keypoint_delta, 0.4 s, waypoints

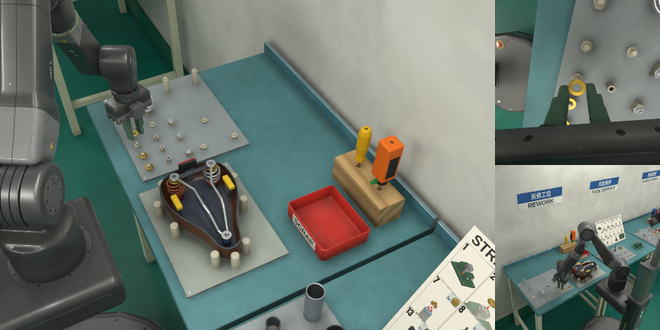R -314 946 1050, 0 100 0, 68 0 74, 22. Base. Camera 1002, -1 72 70, 100 1 0

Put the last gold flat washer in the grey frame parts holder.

R504529497502501504496501497 B500500500
